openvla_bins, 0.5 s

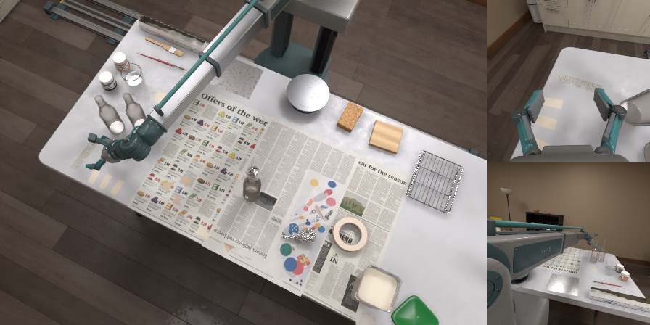R -530 -30 1441, -81 9 58, 16 -92 36, 85. Base. Camera 1436, 1 -36 -93

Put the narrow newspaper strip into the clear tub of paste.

105 117 149 128 131 142 225 128 128 128
